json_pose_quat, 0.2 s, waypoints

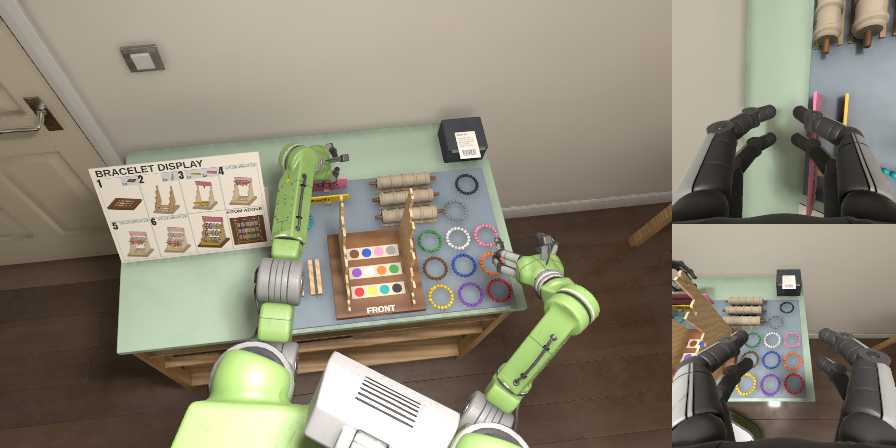R 580 -217 303, 69 33 -64, 44 -90 1, 78, tips 19 -47 147, 18 47 147, -18 47 146, -18 -47 147. L 751 295 114, 54 -12 -84, -80 -40 -45, 18, tips 18 17 146, 18 -17 147, -18 -17 147, -18 17 147. Base. Camera -11 29 1474, 40 13 -91, 32 -95 1
{"right": {"position": [0.580, -0.217, 0.303], "rotation": [0.089, -0.882, -0.207, -0.415], "gripper": 0.078, "thumb": [0.019, -0.047, 0.147], "index": [0.018, 0.047, 0.147], "middle": [-0.018, 0.047, 0.146], "ring": [-0.018, -0.047, 0.147]}, "left": {"position": [0.751, 0.295, 0.114], "rotation": [0.104, -0.793, 0.537, -0.268], "gripper": 0.018, "thumb": [0.018, 0.017, 0.146], "index": [0.018, -0.017, 0.147], "middle": [-0.018, -0.017, 0.147], "ring": [-0.018, 0.017, 0.147]}, "base": [0.000, 0.000, 0.000]}

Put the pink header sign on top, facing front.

{"right": {"position": [0.580, -0.216, 0.303], "middle": [-0.018, 0.048, 0.146]}, "left": {"position": [0.711, 0.328, 0.102], "rotation": [0.083, -0.837, 0.536, -0.071]}}
